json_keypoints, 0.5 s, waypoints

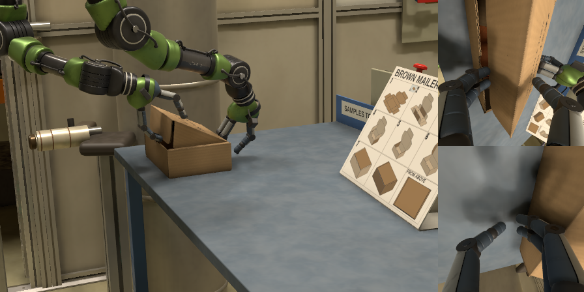R 580 -31 31, -22 27 -94, -98 -8 20, 17, tips 0 -17 145, 12 17 147, -12 17 147. L 403 -27 117, 57 -4 -82, 82 -5 58, 71, tips 0 45 146, 12 -42 147, -12 -43 147. Base. Camera -191 -1828 536, 37 90 -25, 92 -39 -4
{"right": {"points": [606.1, -63.4, 144.0, 598.1, -29.6, 27.7, 562.0, -32.5, 35.2], "thumb": [0.0, -17.5, 145.1], "index": [11.5, 16.7, 146.5], "middle": [-11.5, 16.7, 146.6]}, "left": {"points": [333.7, -23.3, 215.4, 439.8, -29.8, 143.5, 365.6, -25.2, 91.2], "thumb": [0.0, 45.3, 145.6], "index": [11.5, -42.5, 147.1], "middle": [-11.5, -42.8, 146.9]}, "base": [0.0, 0.0, 0.000]}

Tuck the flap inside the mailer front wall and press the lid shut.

{"right": {"points": [604.9, -63.2, 143.8, 597.9, -29.5, 27.3, 560.3, -32.5, 35.0], "thumb": [0.0, -17.6, 145.1], "index": [11.5, 16.8, 146.8], "middle": [-11.5, 19.4, 146.9]}, "left": {"points": [353.3, -24.1, 218.6, 447.1, -30.1, 131.6, 366.9, -25.3, 91.2], "thumb": [0.0, 45.7, 145.6], "index": [11.5, -41.5, 146.1], "middle": [-11.5, -41.8, 145.9]}, "base": [-0.1, 0.1, 0.000]}
